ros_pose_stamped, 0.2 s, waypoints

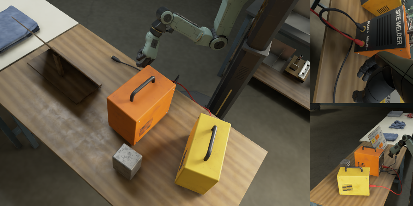R 398 261 130, 57 6 -82, -46 85 -25, 38, tips 20 28 148, 31 84 150, 8 85 150, -13 48 79. Base. Camera 49 1135 1118, 14 -55 -83, -91 -40 12
pose: {position: {x: 0.3979, y: 0.2611, z: 0.1297}, orientation: {x: -0.268, y: 0.916, z: -0.051, w: 0.294}}
gripper: {position: 0.0376}
thumb: {thumb_x: 0.0196, thumb_y: 0.0277, thumb_z: 0.1484}
index: {index_x: 0.0306, index_y: 0.0843, index_z: 0.1498}
middle: {middle_x: 0.0080, middle_y: 0.0846, middle_z: 0.1496}
ring: {ring_x: -0.0134, ring_y: 0.0483, ring_z: 0.0794}
base: {forward: 0.0000, left: 0.0000, turn_left: 0.000}

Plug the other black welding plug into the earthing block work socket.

pose: {position: {x: 0.4725, y: 0.2574, z: 0.1120}, orientation: {x: -0.120, y: 0.948, z: -0.006, w: 0.294}}
gripper: {position: 0.0386}
thumb: {thumb_x: 0.0198, thumb_y: 0.0286, thumb_z: 0.1483}
index: {index_x: 0.0307, index_y: 0.0850, index_z: 0.1497}
middle: {middle_x: 0.0081, middle_y: 0.0845, middle_z: 0.1496}
ring: {ring_x: -0.0134, ring_y: 0.0486, ring_z: 0.0787}
base: {forward: 0.0000, left: 0.0000, turn_left: 0.001}
